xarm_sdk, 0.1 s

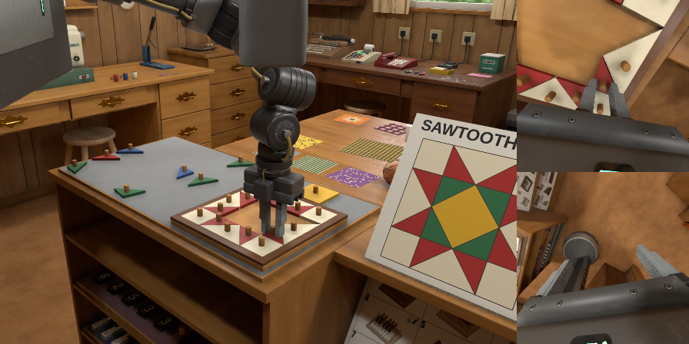R 425 -435 1302, 0 0 -100, 0 -100 0, 110. L 469 217 847, 0 0 -100, 80 -60 0, 23. Base. Camera 416 -657 1318, 3 93 -37, 100 -3 0
right.set_servo_cartesian([425.3, -434.5, 1301.8, -180.0, 0.0, 0.0])
right.set_gripper_position(850)
left.set_servo_cartesian([469.3, 217.3, 847.3, -179.9, -0.1, 53.4])
left.set_gripper_position(174)
base.move(0.0, 0.0, 0.0)

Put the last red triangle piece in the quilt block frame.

right.set_servo_cartesian([425.4, -434.4, 1301.8, -180.0, 0.0, 0.0])
left.set_servo_cartesian([469.4, 217.3, 854.3, -179.9, 0.0, 53.4])
base.move(0.1, 0.0, 0.0)
